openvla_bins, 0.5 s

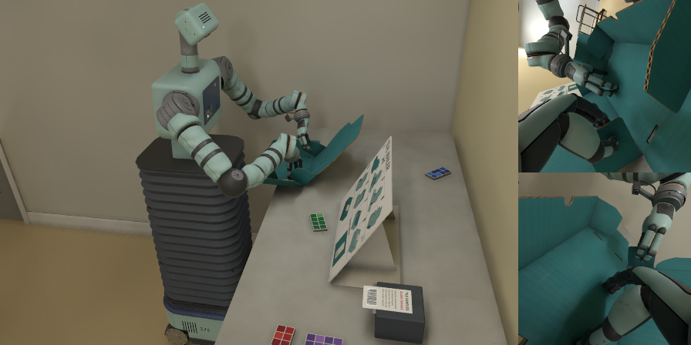R 135 7 1814, 7 86 50, 41 -48 77, 75, tips 13 -5 104, 18 83 105, 4 82 104. L 205 -103 1906, 47 84 28, 29 -45 85, 15, tips 13 -28 102, 18 -54 104, 4 -58 104. Base. Camera 922, -7 -87 -49

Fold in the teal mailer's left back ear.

128 128 128 128 128 128 235 128 128 128 128 128 128 128 128 128 129 126 133 132 128 122 0 129 120 126 128 135 126 128 133 127 128 128 128
